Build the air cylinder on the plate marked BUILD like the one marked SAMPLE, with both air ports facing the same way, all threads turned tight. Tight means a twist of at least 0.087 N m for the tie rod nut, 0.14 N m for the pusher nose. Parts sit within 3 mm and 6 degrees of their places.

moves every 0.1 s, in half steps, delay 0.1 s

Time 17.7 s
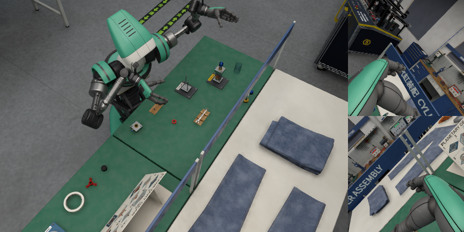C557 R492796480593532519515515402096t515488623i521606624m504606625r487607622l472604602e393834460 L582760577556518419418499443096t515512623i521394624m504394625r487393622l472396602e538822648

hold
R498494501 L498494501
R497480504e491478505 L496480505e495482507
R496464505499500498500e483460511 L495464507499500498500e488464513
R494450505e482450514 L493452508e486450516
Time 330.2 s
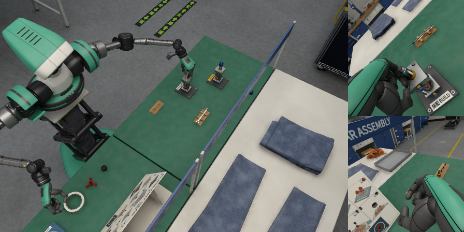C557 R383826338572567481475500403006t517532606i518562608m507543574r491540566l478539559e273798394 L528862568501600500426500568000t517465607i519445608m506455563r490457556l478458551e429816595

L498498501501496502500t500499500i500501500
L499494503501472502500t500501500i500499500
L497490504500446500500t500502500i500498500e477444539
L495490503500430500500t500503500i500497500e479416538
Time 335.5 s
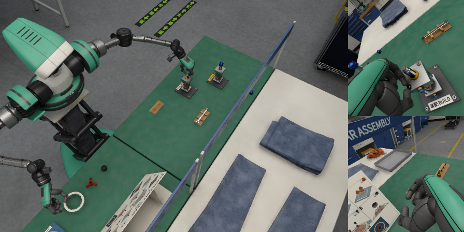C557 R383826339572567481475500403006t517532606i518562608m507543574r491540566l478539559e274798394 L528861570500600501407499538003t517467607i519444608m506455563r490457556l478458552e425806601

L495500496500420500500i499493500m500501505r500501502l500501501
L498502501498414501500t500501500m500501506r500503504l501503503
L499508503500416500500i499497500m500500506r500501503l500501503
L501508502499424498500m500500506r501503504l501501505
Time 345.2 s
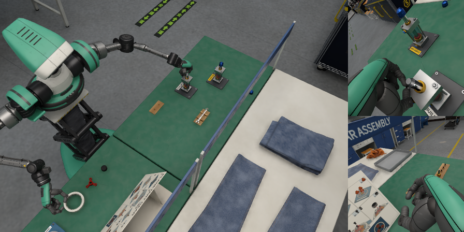C557 R383827338572567481475500403006t517532606i518562608m507543574r491540566l478539559e273798394 L527863569500600500418500442000t517465606i519445608m506456568r490459561l478460555e430818593

L500506496500516500500t503487493i503514491m500500499r500499499
L500506496499522503500
L500508496499530503500
L500508496500536500500t502486492i503515490m500500499r500500499l501499499
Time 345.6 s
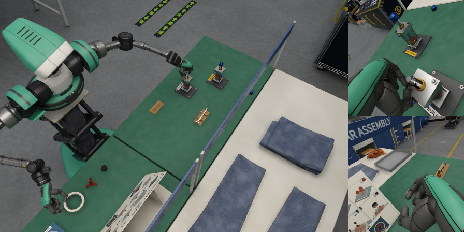C557 R383826339572567481475500403006t517532606i518562608m507543574r491540566l478539559e274798394 L527863569499600500410500457000t518465606i519445608m506456567r490458560l478460554e428815597

L499508494500538500500
L499508494501538502500t502484491i504516489m500500498
L499508494499538503500
L497508495498538501500i504517488r500499499
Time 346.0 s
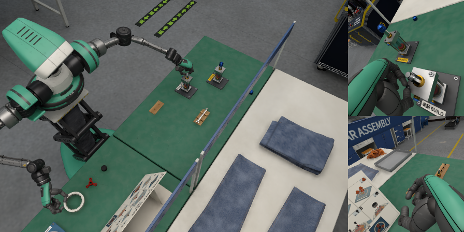C557 R383826339572567481475500403006t517532606i518562608m507543574r491540566l478539559e274798394 L528863569500600501402500480000t518465606i519445608m506456566r490458559l479459553e426810600

L496508493500540500500t502483490i504518488m500499499l500500499
L496508493501540502500
L495508494501538502500t502482489i504519486r499500499
L495508494500538500500
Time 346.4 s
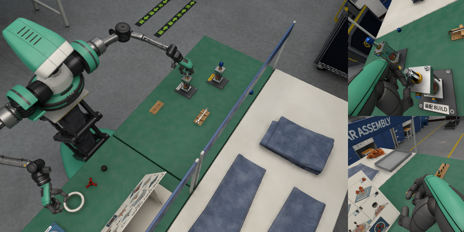C557 R383826339572567481475500403006t517532606i518562608m507543574r491540566l478539559e273798394 L528863569500600500401500512000t518465606i519445608m506455564r490457558l479459552e425802602

L495508494500538500500t502481488m500500499r500500499e499496498
L495506494500538500500i505520485l500499499
L495506494501538502500
L493506495501534502500t503480487i505521484r500499499
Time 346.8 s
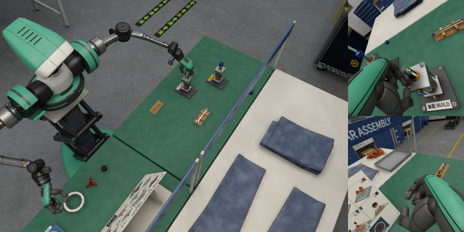C557 R384826339572567481475500403006t517532606i518562608m507543574r491540566l478539559e273797394 L528863569501600501406500535000t518464606i519445608m506455564r490458557l478458552e425802601

L493508495500526500500
L493508495501516502500
L493508495501510502500
hold
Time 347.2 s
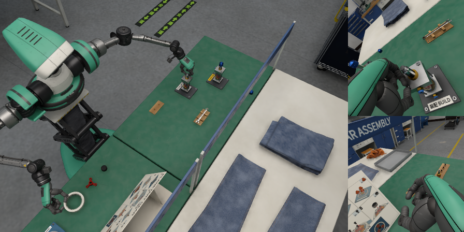C557 R384826339572567481475500403006t517532606i518562608m507543574r491540566l478539559e273797394 L528862569501600501413500550000t519464606i518444609m506455563r490457556l478458551e426810600

hold
L494502496499496503500t501484490i504517488m500500499
L497498499499488503500t500494497i501506497m500500499
L497494499501474502500t500501500i500499500m500500501
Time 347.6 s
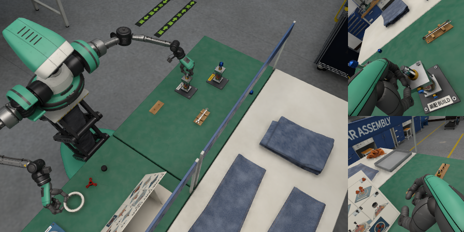C557 R384827339572567481475500403006t517532606i518562608m507543574r491540566l478539559e273797394 L528862569500600500411500546000t519465607i519445609m506455563r490457556l478458551e426809600

L497492499502460499500t500501500m500500501
L496492500502442499500t501503500i500497500
L496496500500428500500t500504500i499494500m500500502r500501501l500501501
L498500501500422500500t499504500i499494499m500501505r500501502l500500503
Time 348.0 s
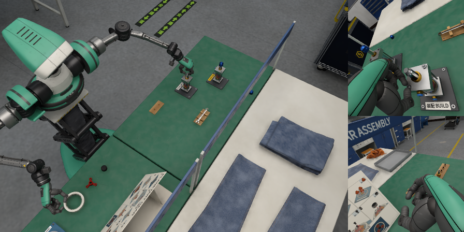C557 R383826338572567481475500403006t517532606i518562608m507543574r491540566l478539559e273797394 L527861569499600501400499507004t519467606i518442609m506455564r490457557l478458551e425800602

L501502502499422498500t499502500m500500506r500503504l500502505
L500506500499428498500t499501500m500500506r500503504l500501503
L498508501500438500500m500500505r500501506l501502505
L497504499500464500500m500501504l501501503
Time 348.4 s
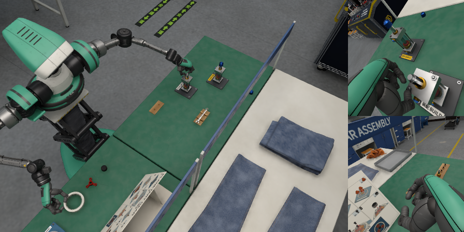C557 R383826339572567481475500403006t517532606i518562608m507543574r491540566l478539559e273797394 L527862570500600500408500460007t518469606i518437608m506456570r490460561l478460555e427812599

Lm500500502l501501503
L499500498501498502500m500500502r500500502
Ll500500501
hold
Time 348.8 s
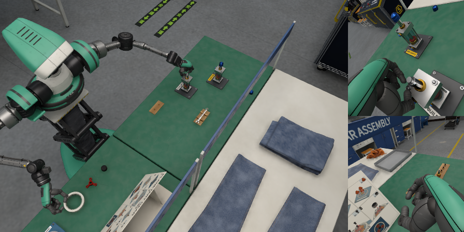C557 R383826338572567481475500403006t517532606i518562608m507543574r491540566l478539559e273797394 L527862569500600500413500451007t518469606i518437608m506457574r490460565l479461559e429816595

L500500500500498500500
L500496500500490500500
L498492501500480500500
L498494501500472500500
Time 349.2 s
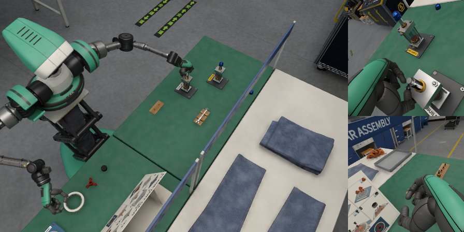C557 R383826338572567481475500403006t517532606i518562608m507543574r491540566l478539559e273797394 L527862569500600500417500444007t518469606i518437608m506457574r490460566l479461559e429818594

L500498500500470500500
L500504500502472499500
L497508499502474499500
L497506499500484500500
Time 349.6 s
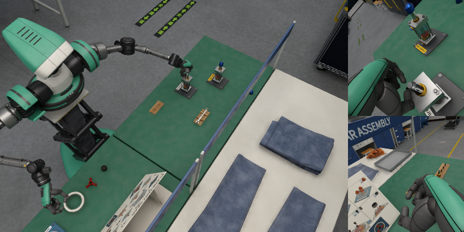C557 R383827338572567481475500403006t517532606i518562608m507543574r491540566l478539559e273797394 L527862569500600500429500429007t518469606i518437608m506457574r490460566l479461559e432821590

hold
hold
L500500500t499497500i500503500
Lt500495500i501505500
Li501505500
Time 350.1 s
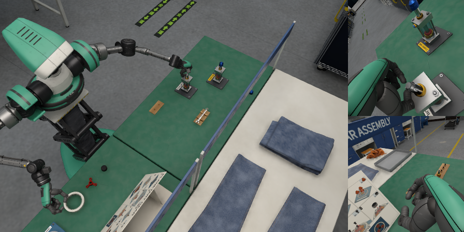C557 R383826338572567481475500403006t517532606i518562608m507543574r491540566l478539559e273797394 L527863569500600500433500426005t517468606i518438608m506457574r490460566l479461559e432822588

Lt500501500i501505500
Lt500503500i500505500
Lt500503500i500505500
Li500505500
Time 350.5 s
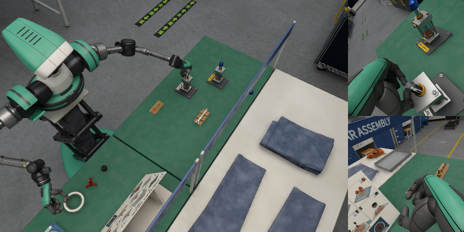C557 R383827338572567481475500403006t517532606i518562608m507543574r491540566l478539559e273797394 L527863569500600500432500426002t517468606i519445608m506456574r490460566l479461559e432822588

Lt501494498i501504497m500500499
Lt501486493i502510492m500500497r500500497l500500498
Lt501487494l501500497
Lt501487494i502511493m500500497
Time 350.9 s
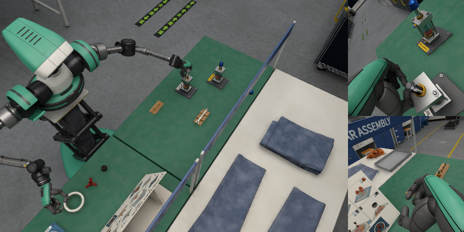C557 R383826338572567481475500403006t517532606i518562608m507543574r491540566l478539559e273797394 L527863569500600500433500426000t518466606i521446608m506456572r490460563l479461558e432822588

L500502500t501487493i500512492m500500497r500500497l501499498
L500506500i501513492m500500497l500499498
Lt503486492i503514491m500500497r500499497
L497508499
Lt502485491m500500497l500499498
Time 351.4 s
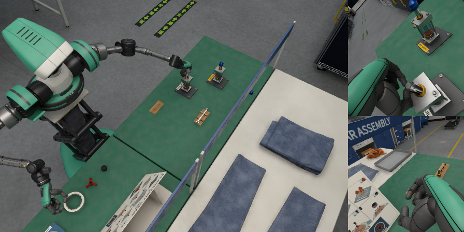C557 R383827338572567481475500403006t517532606i518562608m507543574r491540566l478539559e273797394 L527863569500600500432500426000t517466606i519446608m506456567r491459560l479460555e432822588

Lt502484491i503515490r499499498
L497508499
Lt503483490i504516489m500499499l500500499
L497508499501502502500
L499508498501508502500t503482489i504517488r500499499
L499508498501512502500
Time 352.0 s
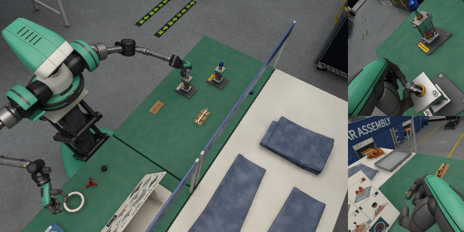C557 R383827338572567481475500403006t517532606i518562608m507543574r491540566l478539559e273797394 L527863569500600500432500427000t517466606i519446608m506456565r490458558l478459553e432822588

L498508496500516500500t503481488i504518487m500500499l500500499
L501508497500518500500
L501508497499526503500t503480487i505519486r500500499
L500508496499532503500
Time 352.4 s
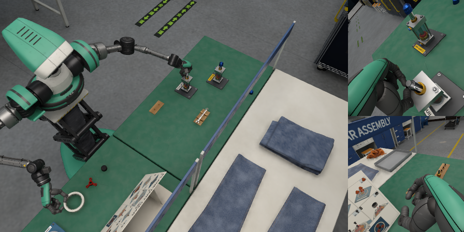C557 R383826339572567481475500403006t517532606i518562608m507543574r491540566l478539559e273797394 L527863569500600500425500434000t518466606i519446608m507455564r490457557l478459552e431820591

L500508496500528500500t503479486i505520485m500500499l501499499
L500508496500522500500
L500510496501518502500e495484512
L499510494501518502500
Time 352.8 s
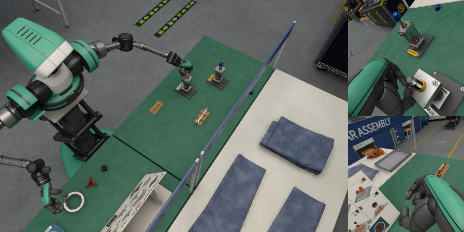C557 R383826339572567481475500403006t517532606i518562608m507543574r491540566l478539559e274797394 L527862569500600500413500450000t519466607i519445608m507455563r490458557l478458551e428817595

L499510494501518502500
L499510494498518501500
L499510494498518501500
L499510494501518502500
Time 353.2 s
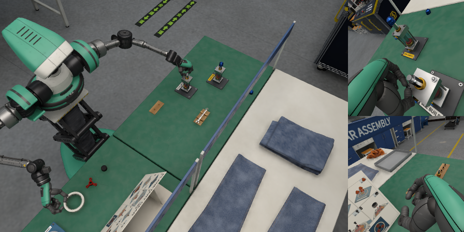C557 R383826339572567481475500403006t517532606i518562608m507543574r491540566l478539559e274797394 L527862569500600500408500461000t521466607i519445608m507455563r490458557l478458551e427813598

L498510492501518502500t499478485r500499499
L498510492501518502500
L498510492499518503500
L499510494499518503500
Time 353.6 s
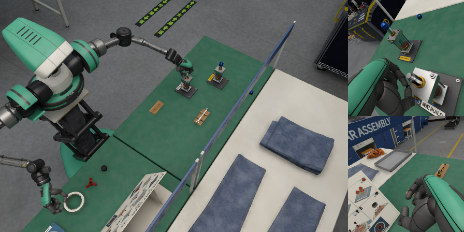C557 R383826339572567481475500403006t517532606i518562608m507543574r491540566l478539559e273797394 L528862569500600501404500474000t521465607i519445609m507455563r490457556l478458551e426809600

L499510494500518500500
L496510493500518500500
L497510495501518502500
L497510495499518503500
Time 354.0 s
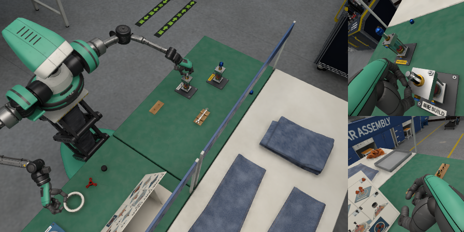C557 R383826339572567481475500403006t517532606i518562608m507543574r491540566l478539559e273797394 L528862569501600500401501486000t520465607i518445609m507455563r490457556l478458551e426806601

L496510493499518503500
L496510493501516502500
L496510493500514500500
L495510496500512500500t499479486i505522483
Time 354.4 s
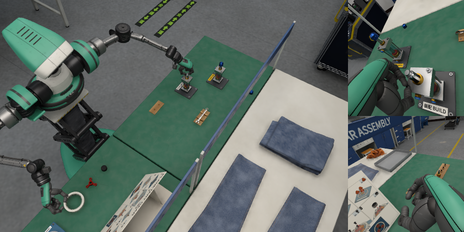C557 R383826339572567481475500403006t517532606i518562608m507543574r491540566l478539559e273797394 L528862569500600500400500498000t520465606i518445609m507455563r490457556l478458551e425803601

hold
hold
L495510494499502503500
hold
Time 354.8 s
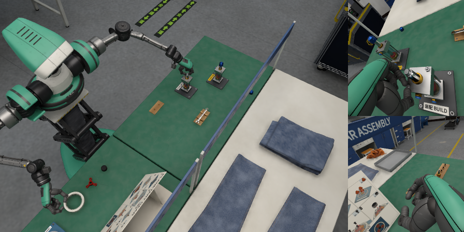C557 R383826339572567481475500403006t517532606i518562608m507543574r491540566l478539559e273797394 L528862569501600500400501502000t519465606i518445609m507455563r490457556l478458551e425801602

hold
L495510494501508502500
L495510494501514502500
L495510494501516502500
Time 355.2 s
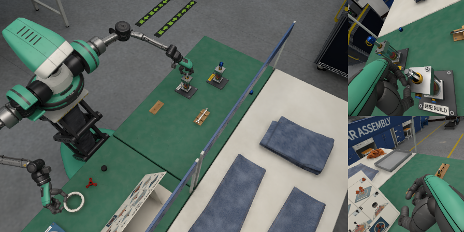C557 R383826339572567481475500403006t517532606i518562608m507543574r491540566l478539559e273797394 L528862569501600500400501506000t519465606i518445609m507455563r490457556l478458551e425801602

L495510494501516502500
L495510494499516503500
L495510494499518503500t500481487
L495510494501518502500
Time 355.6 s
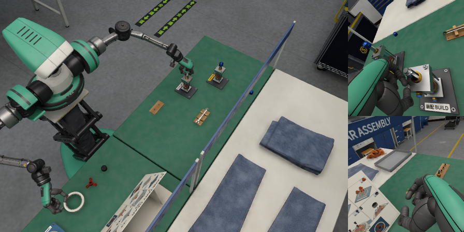C557 R383826339572567481475500403006t517532606i518562608m507543574r491540566l478539559e273797394 L528862569500600500401500517000t518464606i519445609m507455563r490457556l478458551e425801602

L495510494500518500500e501494497
L495510494500518500500
L494510496501516502500
L494510496501510502500
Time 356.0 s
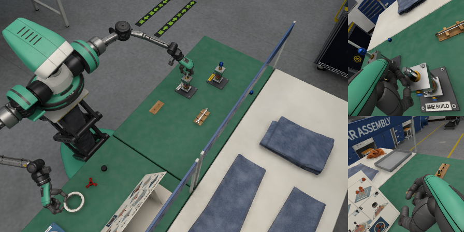C557 R383826339572567481475500403006t517532606i518562608m507543574r491540566l478539559e273798394 L528862569501600500404501529000t518464606i519445609m507455563r490457556l478458551e425801601

L494510496501506502500
hold
hold
L494510496501508502500
